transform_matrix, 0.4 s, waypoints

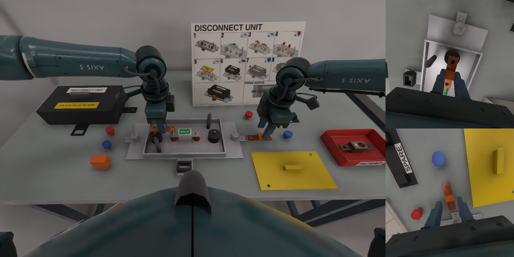R 451 -239 39, -1 0 -100, -100 -2 1, 36. L 443 96 69, 0 1 -100, 100 1 0, 21. Base. Head 0 50. Camera 106 0 459, 64 0 -77, 0 -100 0
right matrix: 0.016 -1.000 -0.006 0.451 -1.000 -0.016 0.001 -0.239 -0.001 0.006 -1.000 0.039; gripper: 0.036
left matrix: -0.014 1.000 -0.002 0.443 1.000 0.014 0.010 0.096 0.010 -0.001 -1.000 0.069; gripper: 0.021
base: 0.000 0.000 0.000
head: -0.001 0.873

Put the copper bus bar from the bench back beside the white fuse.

right matrix: 0.015 -1.000 0.000 0.452 -1.000 -0.015 0.001 -0.239 -0.001 0.000 -1.000 0.022
left matrix: -0.011 1.000 -0.002 0.442 1.000 0.011 0.000 0.096 0.000 -0.002 -1.000 0.059; gripper: 0.012
